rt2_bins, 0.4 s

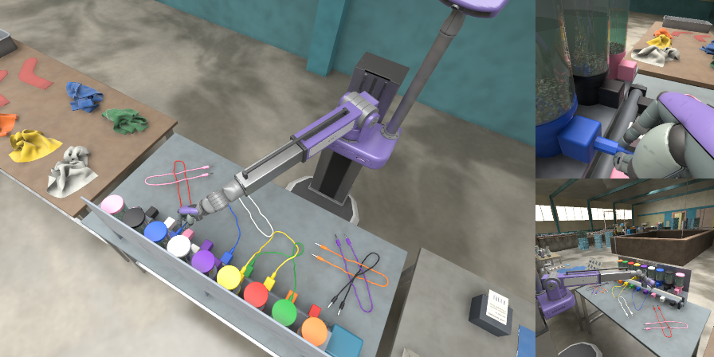R 855 -391 154, 53 0 -85, 1 -100 1, 0, tips 12 43 122, 16 60 122, 7 36 76, -8 29 66, -17 31 58. Base. Camera 1150 129 1309, -50 -25 -83, -52 85 6

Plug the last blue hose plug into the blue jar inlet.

0 111 127 139 128 129 130 221 128 108 132 126 143 132 128 129 134 128 130 135 127 129 135 128 128 128
